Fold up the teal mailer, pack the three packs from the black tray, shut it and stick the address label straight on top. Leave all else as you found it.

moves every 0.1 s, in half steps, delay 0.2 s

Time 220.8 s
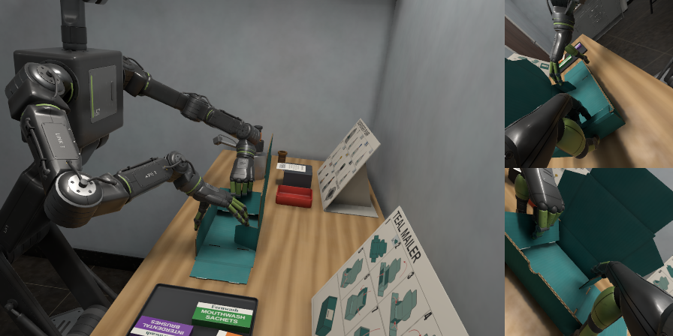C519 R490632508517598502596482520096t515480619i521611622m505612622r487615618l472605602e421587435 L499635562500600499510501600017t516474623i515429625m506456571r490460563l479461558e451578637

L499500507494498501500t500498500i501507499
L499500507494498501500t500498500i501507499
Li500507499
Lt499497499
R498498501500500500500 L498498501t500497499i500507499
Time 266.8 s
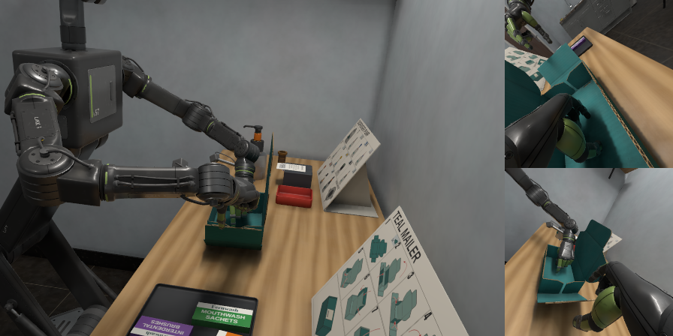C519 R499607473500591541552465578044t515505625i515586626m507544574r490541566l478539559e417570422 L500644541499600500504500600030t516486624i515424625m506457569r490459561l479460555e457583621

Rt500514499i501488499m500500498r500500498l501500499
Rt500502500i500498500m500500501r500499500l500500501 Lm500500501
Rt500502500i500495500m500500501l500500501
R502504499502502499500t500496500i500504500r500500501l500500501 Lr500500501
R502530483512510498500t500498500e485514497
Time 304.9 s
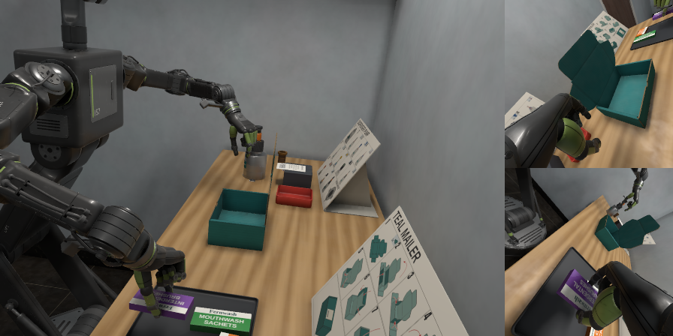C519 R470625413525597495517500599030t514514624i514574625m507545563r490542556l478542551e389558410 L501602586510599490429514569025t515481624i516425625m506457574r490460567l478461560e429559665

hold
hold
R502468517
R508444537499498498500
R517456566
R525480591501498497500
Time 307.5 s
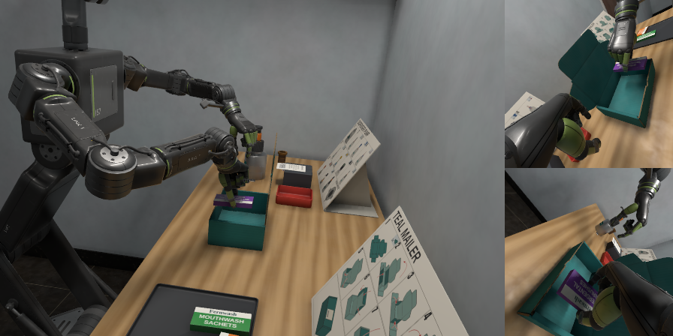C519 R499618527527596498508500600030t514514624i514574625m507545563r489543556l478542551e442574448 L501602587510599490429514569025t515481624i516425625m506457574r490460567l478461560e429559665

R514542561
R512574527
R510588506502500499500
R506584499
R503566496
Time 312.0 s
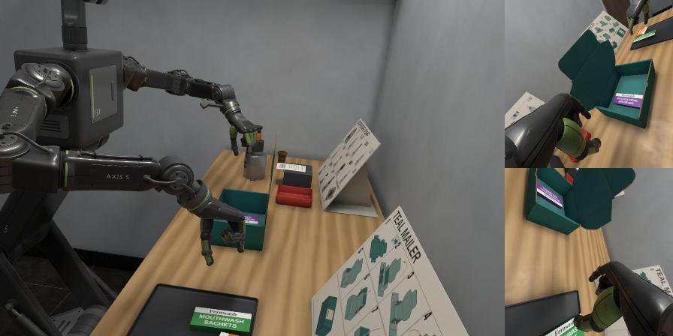C519 R497618441519596478581498559046t515505624i515589625m507544574r490540566l478539559e399561413 L501602586510599490429514569025t515481624i516425625m506457574r490460567l478461560e429560665

R515500404501558502500
R516500406501558502500
R516502406503558501500
R514510411501554502500e531504511
R509530436501538502500e529510512
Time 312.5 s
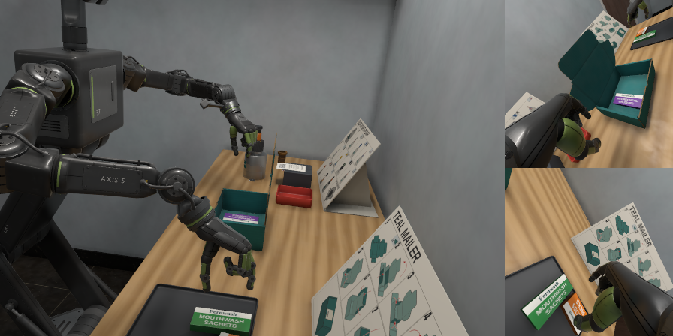C519 R500619416504596473599499513046t515505624i515589625m507544574r490540566l478539559e401562413 L501602586510599490429514569025t515481624i516425625m506457574r490460567l478461560e429560665

R505548466500522500500
R501536488
R499510498
hold
hold
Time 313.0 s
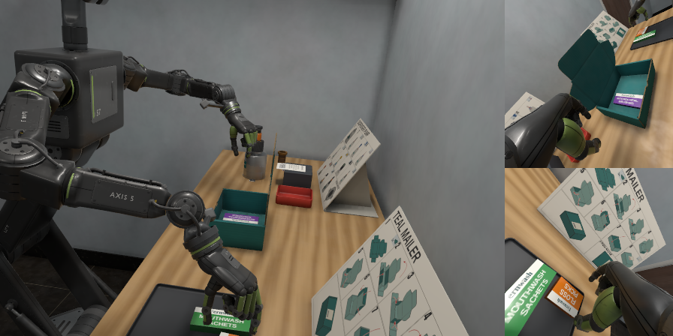C519 R502627401495597475598500482046t515505624i515589625m507544574r490540566l478539559e406565416 L501602586510599490429514569025t515481624i516425625m506457574r490460567l478461560e429560665

hold
hold
R501498502
hold
R499496503
hold
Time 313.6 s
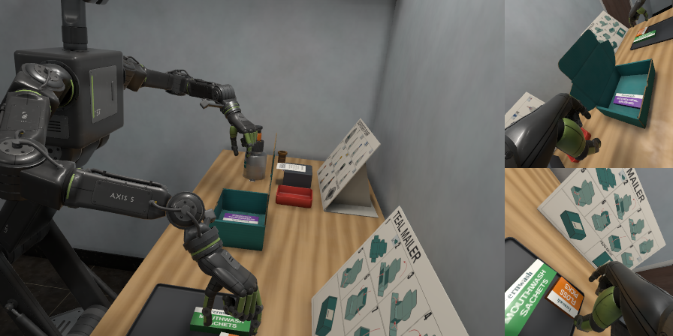C519 R503627402495597475598500483046t515505624i515589625m507544574r490540566l478539559e406565416 L501602586510599490429514569025t515481624i516425625m506457574r490460567l478461560e429560665

hold
hold
R499530503t500504500i500496500
R498558505t501509500i501491500m500500498r500500498l501500499
R499560507t500504500i500496500m499500500r501500500l501500500
R500544504t500499500i500501500r500500501
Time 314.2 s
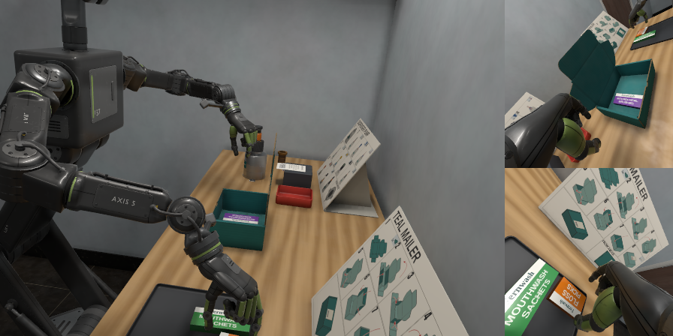C519 R503632402495597475598500483044t515507624i515587625m507544574r490540566l478539559e407566416 L501602586510599490429514569025t515481624i516425625m506457574r490460567l478461560e429560665

R498532505m500500501r500500501
R497520508l500500501
R499512512
R500510509
R499506507
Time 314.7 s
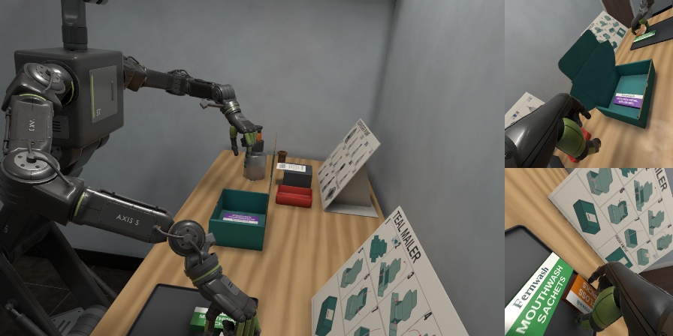C519 R503642404496597475598500483042t515508624i515586625m506544574r490540566l479539559e409572419 L501602586510599490429514569025t515481624i516425625m506457574r490460567l478461560e429560665

hold
hold
Rt500506500
Ri500499500
hold
Rt500504500
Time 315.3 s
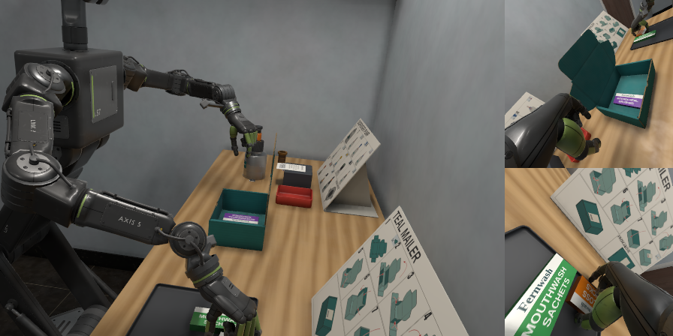C519 R503643405496597475598500483042t515509624i515588625m506544574r490540566l479539560e409573420 L501602586510599490429514569025t515481624i516425625m506457574r490460567l478461560e429560665

hold
Rt500503500
hold
Rt500503500
hold
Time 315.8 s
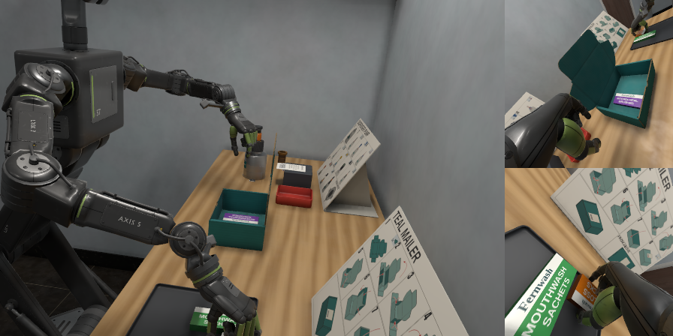C519 R503643405496597475598500483036t515515624i515588625m506544574r490540566l479539560e409573420 L501602586510599490429514569025t515481624i516425625m506457574r490460567l478461560e429560665

Rt500501500i500495500
Rt501508499i501487500m500500498r500500498l500500498
Rt502517497i502479499m500500497r500500497l500500497
Rt502520496i502478498m500500497r500500497l501500497
Rt502522495i502477497m500500497r500500497l501501497
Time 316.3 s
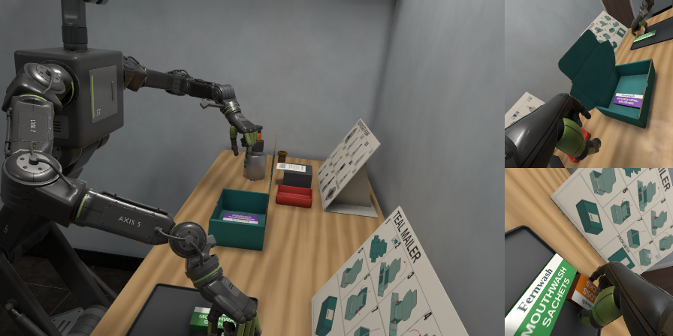C519 R503643405496597475598500483032t515517624i515585625m506544573r490540565l479539559e409573420 L501602586510599490429514569025t515481624i516425625m506457574r490460567l478461560e429560665

Rm500500497r500500497
Rt502521496m500500497r500500497l500500498
Rm500500497r500500497l500500498
Rm500500497l500500498
Rm500500497r500501497l500501498
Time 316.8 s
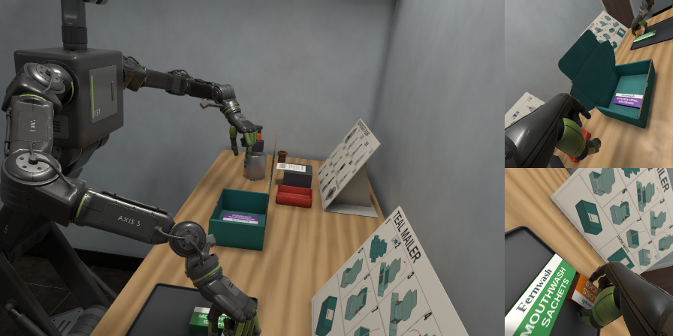C519 R503642405496597474598499483029t514519624i515582625m506544568r490540560l479540555e409572419 L501602586510599490429514569025t515481624i516425625m506457574r490460567l478461560e429560665

hold
Rm500500497l500501498
R497498499m500501498r499501499
R497470499
R498436501
R498416501t502521495m500500499r500502499
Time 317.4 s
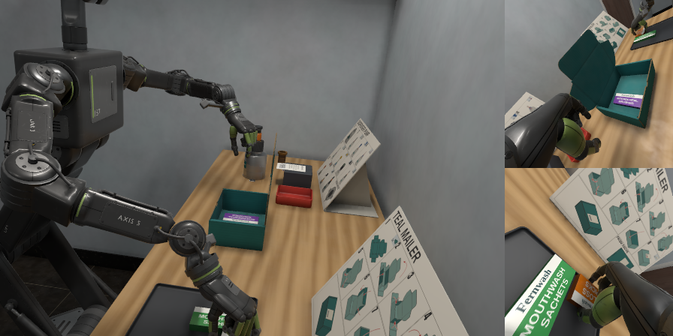C519 R503642405496597474598500483030t515518624i516582625m506545563r490541557l478541551e409572419 L501602586510599490429514569025t515481624i516425625m506457574r490460567l478461560e429560665

R496420502
R496448502
R498482501
hold
hold
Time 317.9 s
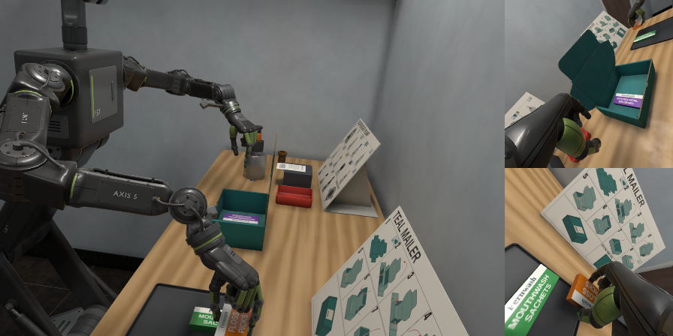C519 R503626405496597474598500483030t515519624i516582625m506545562r490543556l478541551e407566416 L501602587510599490429514569025t515481624i516425625m506457574r490460567l478461560e429560665

R497468515500492500500
R493444533499482498500
R488454558497466499500e480476488
R483482584497450499500e481482490
R483494593499444498500
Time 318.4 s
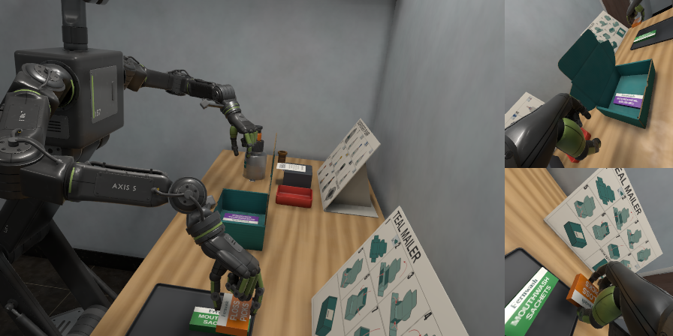C519 R503620408498597474599499489030t515519624i516582625m506545562r490543556l478541551e405564415 L501602586510599490429514569025t515481624i516425625m506457574r490460567l478461560e429560665

R484498594499444498500
R482498595498444496500
R482498595498442496500
R481498593499442498500
R482496595499444498500
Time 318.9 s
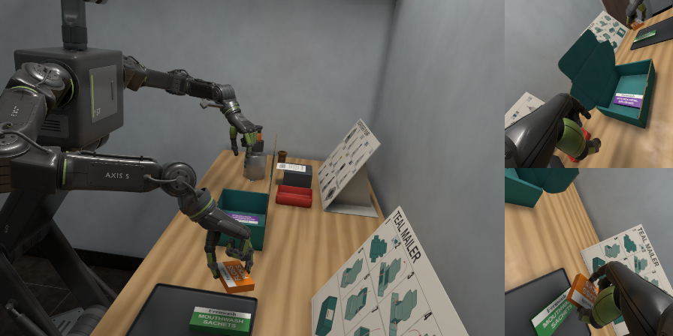C519 R499618435514596474590498543030t515519624i516582625m506545562r490543556l478541551e400561413 L501602586510599490429514569025t515481624i516425625m506457574r490460567l478461560e429559665

R482496595499444498500
R483496593497442499500
R483496593496442497500
R483496593498444496500
R486496593499446498500e542512521
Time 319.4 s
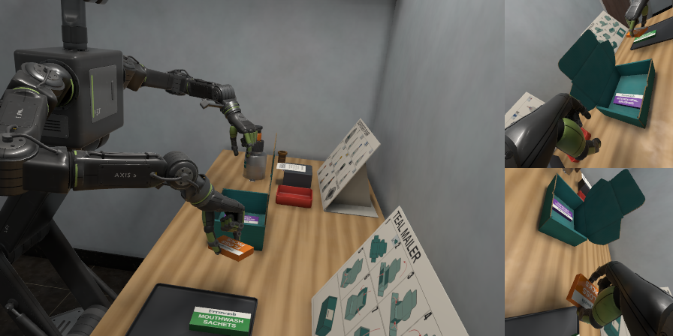C519 R496617458526595482559499581030t515519624i516582625m506545562r490543556l478541551e404563415 L501602586510599490429514569025t515481624i516425625m506457574r490460567l478461560e429559665

R489496594498450501500
R494498596498458501500
R501500597501470502500
R509500599500484504500
R516500600500494504500
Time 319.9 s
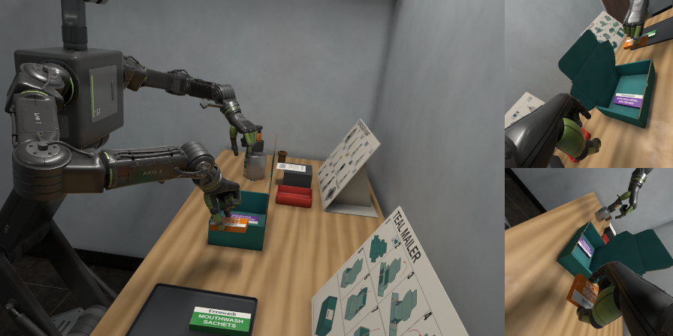C519 R494617487533594496512500599030t515519624i516582625m506545562r490543556l478541551e419569423 L501602586510599490429514569025t515481624i516425625m506457574r490460567l478461560e429559665

R520500602500500504500e568510561
R520500602501500506500e567506567
R520504598501500506500
R517514588
R515544558501502502500
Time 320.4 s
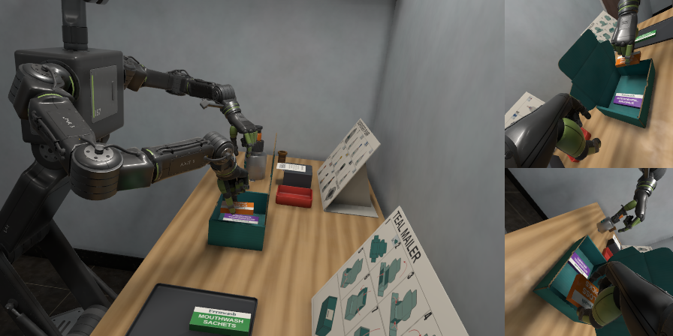C519 R499618513528596498507500600030t515519624i516582625m506545562r490543556l478541551e434571437 L501602587510599490429514569025t515481624i516425625m506457574r490460567l478461560e429559665

R513574525
R509586504502500499500
R505584497
R503566496
R499546498
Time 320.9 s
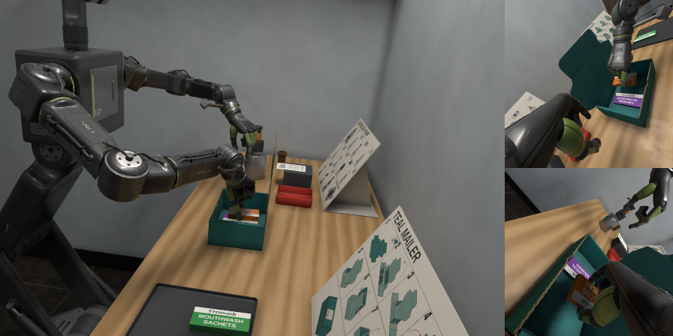C519 R504635526525597498508500600030t515519624i516582625m506545562r490543556l478541551e440581451 L501602587510599490429514569025t515481624i516425625m506457574r490460567l478461560e429559665

R498522501
R497506499
hold
hold
Rt501511498i500490499
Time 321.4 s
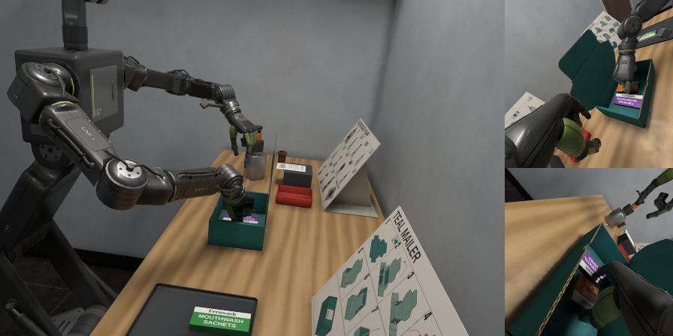C519 R504644526526597498508500600030t515518624i516582625m506545562r490543556l478541551e439584453 L501602587510599490429514569025t515481624i516425625m506457574r490460567l478461560e429559665

Rt500499500i500499500
Rt500498500i500502500
Rt500496500i500504500
Rt500489500i500508500m500499503r500499502l500499501
Rt500488500i500508500m500499507r500500504l501497503
Rt500489500i500503501m500498507r500499504l500498505
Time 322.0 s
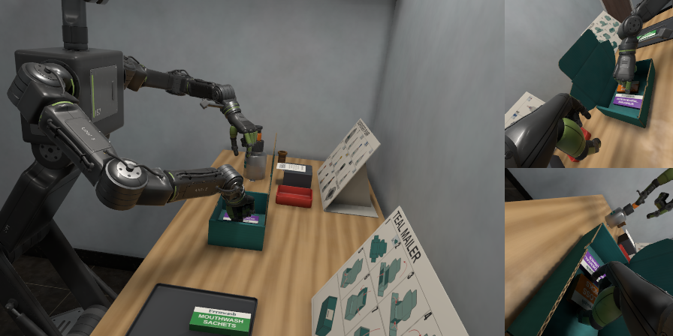C519 R504644526526597498508500600035t515515624i515585625m506545562r490543556l478541551e439584453 L501602587510599490429514569025t515481624i516425625m506457574r490460567l478461560e429559665

Rt500497500i500499500m500499507r500498506l500499503
R498482496t500501500i500497500m500500505r500498505l500500502
R496452497t500503500i500497500m500501504r500499504l501500502e510474488
R495424498
R488404499r500500502
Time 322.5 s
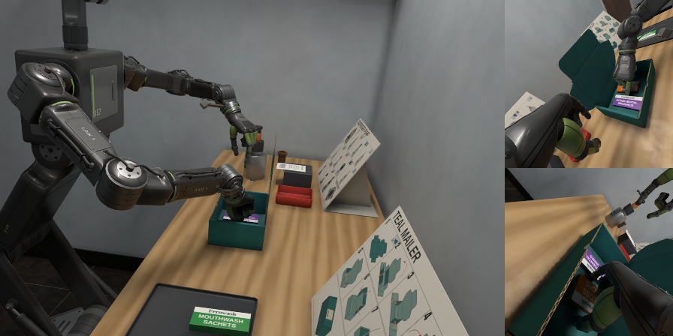C519 R504642526526597498508500600046t515505624i515589625m506543573r490540564l478539556e439582451 L501602587510599490429514569025t515481624i516425625m506457574r490460567l478461560e429559665

R484406486l500500502
R479426464499500498500
R479454434498500496500l500500502
R477476410500500496500
R477490397502500495500
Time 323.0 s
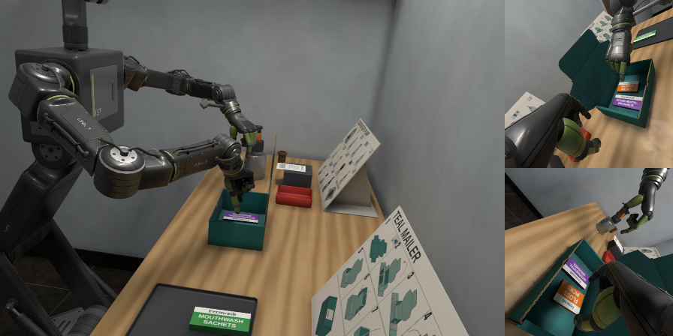C519 R501620521527596498508500600044t515506624i515588625m506544574r490540566l479539559e437573441 L501602587510599490429514569025t515481624i516425625m506457574r490460567l478461560e429559665

R476494395500500496500e438482433
R478494394499500494500e439478440
R481494395499500494500
R485496395500500496500t500498500i500502500
R492498395500498496500
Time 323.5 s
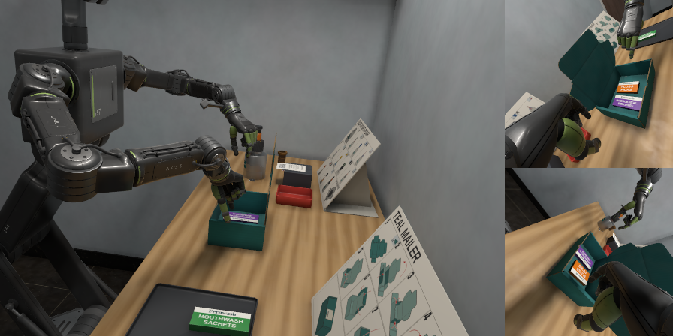C519 R495617493533594497508500600044t515506624i515588625m506544574r490540566l479539559e420568423 L501602587510599490429514569025t515481624i516425625m506457574r490460567l478461560e429560665

R501502395500498496500
R507504393500500496500
R509502396
R509502393498500496500e481488490
R508502394499500494500
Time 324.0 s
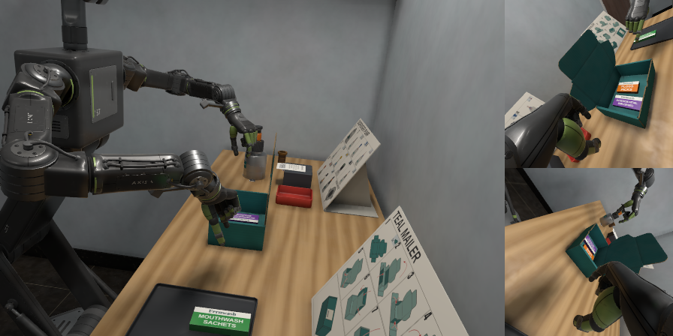C519 R495618464537593498508500600047t515504624i515589625m506544574r490540566l479539559e408566417 L501602586510599490429514569025t515481624i516425625m506457574r490460567l478461560e429560665

R509502396
R507506397498500496500
R509506398500500496500
R507522415500500496500
R504546448
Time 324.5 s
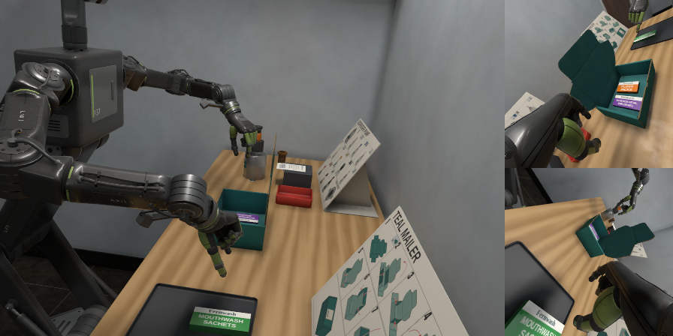C519 R497619438540591497507500600047t515504624i515589625m506544574r490540566l479539559e406565416 L501602586510599490429514569025t515481624i516425625m506457574r490460567l478461560e429559665

R500546475497500499500
R498522492
hold
hold
hold
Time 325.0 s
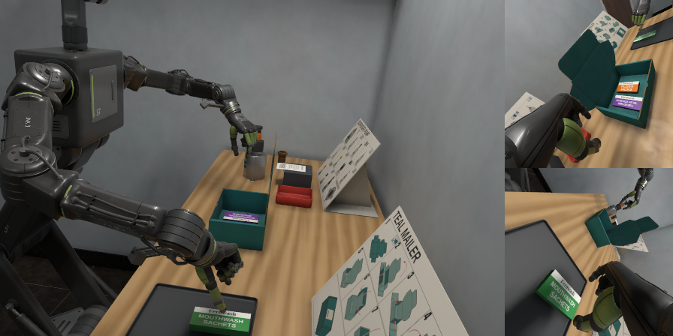C519 R498627424542591497507499600047t515504624i515589625m506544574r490540566l479539559e409569418 L501602586510599490429514569025t515481624i516425625m506457574r490460567l478461560e429559665

R496532497t500497500i500503500
R495564494e516522514
R495566496
R499552498
R497540499
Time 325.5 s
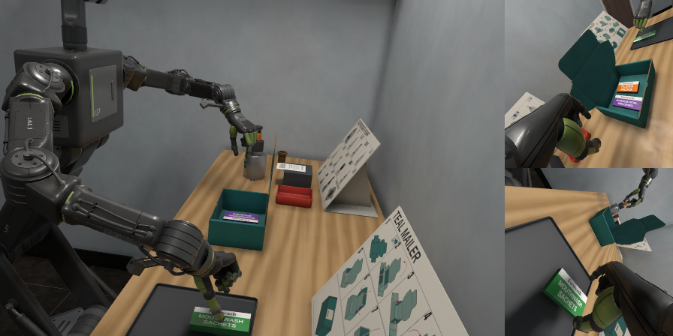C519 R497636423542591497507500600050t515502624i515592625m506544574r490540566l479539559e411572420 L501602586510599490429514569025t515481624i516425625m506457574r490460567l478461560e429559665

R496526502
R496512502
hold
hold
R498502501t502506500i500495500
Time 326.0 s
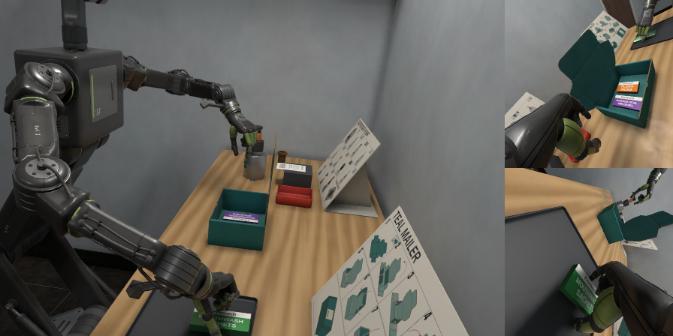C519 R497644423542591497507500600052t513501624i515592625m506544574r490540566l479539559e413576423 L501602587510599490429514569025t515481624i516425625m506457574r490460567l478461560e429559665

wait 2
Rt502507500i501495500
Ri501494500
Rt502507500
Rt502506501i501494501
Rt502506501i501494501
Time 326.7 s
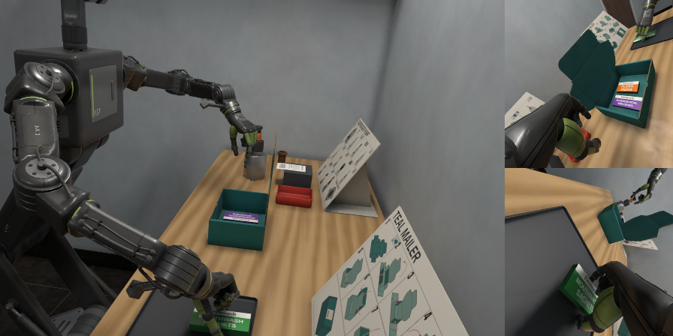C519 R498644423542591497507500600043t513507624i515587625m506544574r490540566l479539559e413576423 L501602586510599490429514569025t515481624i516425625m506457574r490460567l478461560e429559665

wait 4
Rt501498500
Rt502504500
Rt502512499i501488499m500500497r500500497l500501498
Rt503521497i502480497l501500497
Rt503522496i502478496m500500497r500500497l501500497
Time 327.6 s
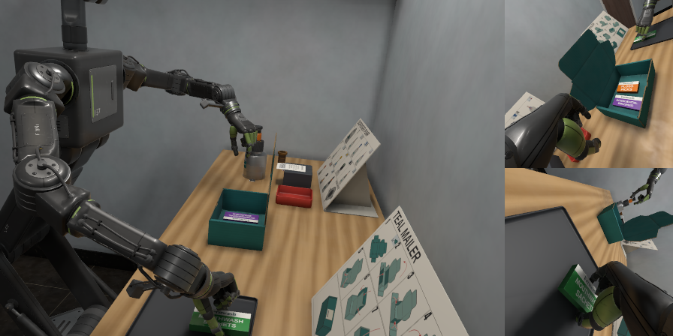C519 R498644423542590497507500600035t513512624i515581626m506544573r490540566l479539559e413576423 L501602587510599490429514569025t515481624i516425625m506457574r490460567l478461560e429559665

Rt503523496i502478496m500500497r500500497l501501498
Ri503477496m500500497r500500497l501500498
Rm500500497r500500497l500500498
Rm500500497r500500497l500500498
R497498499
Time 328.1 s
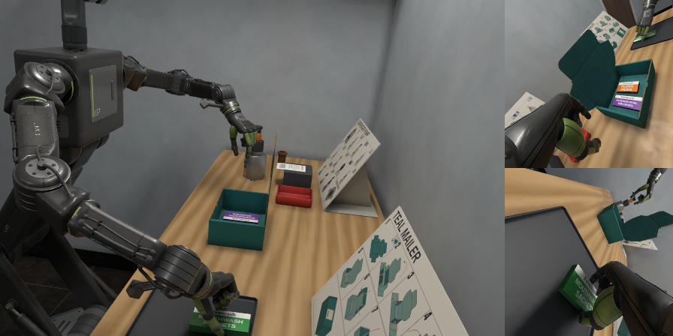C519 R498644423543590497507500600031t513515624i515579625m506544568r490540561l479539555e413576423 L501602586510599490429514569025t515481624i516425625m506457574r490460567l478461560e429559665

R497468499m500500497r500501497l500501498
R497432499
R497410499
R496416500t502523496m500501498r499501499l500501499
R496446502e493474488
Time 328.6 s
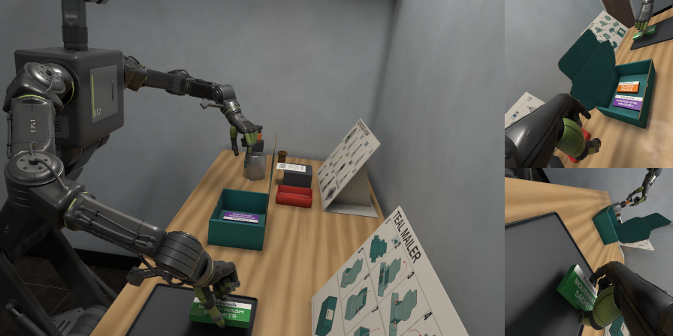C519 R498632423542591497507500600031t514515624i516579626m506544565r490541557l479541552e410571419 L501602586510599490429514569025t515481624i516425625m506457574r490460567l478461560e429559665

R499480503
Ri501478496r500501499l500501499
R498498501
R497492504
R495468516
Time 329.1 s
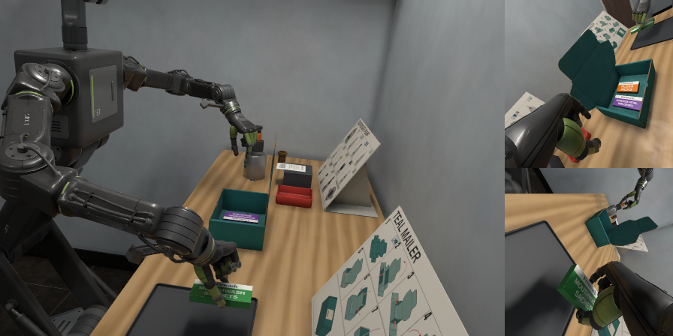C519 R498626423542591497507500600032t514515624i515579625m506545563r490542556l478542551e409567417 L501602586510599490429514569025t515481624i516425625m506457574r490460567l478461560e429560665

R495446537
R492456570
R490480596
R487494609
R488496610e500498500
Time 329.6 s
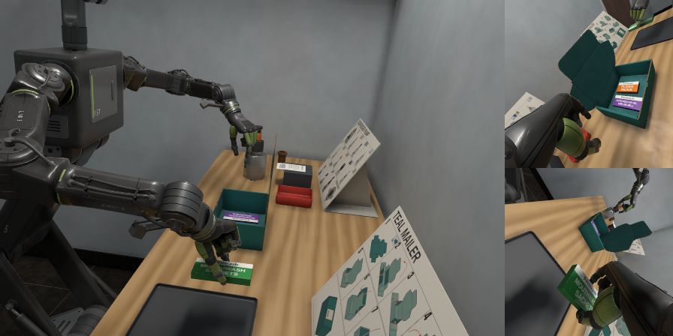C519 R497618434542591497507500600032t514515624i514579625m506545563r490542556l478542551e405565415 L501602586510599490429514569025t515481624i516425625m506457574r490460567l478461560e429560665

R488494610e508498503
R488494610e514504506
R486496611
R489494608
R492494608
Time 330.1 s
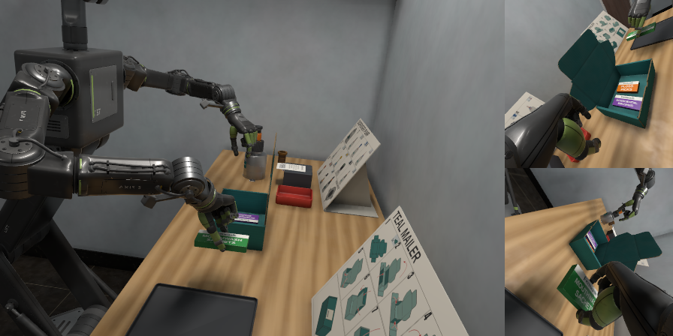C519 R494617467542591497507500600032t514515624i514579625m506545563r490542556l478542551e407565416 L501602586510599490429514569025t515481624i516425625m506457574r490460567l478461560e429560665

R497496606
R507498607
R514500608500502500500
R517500609e569516554
R517500606
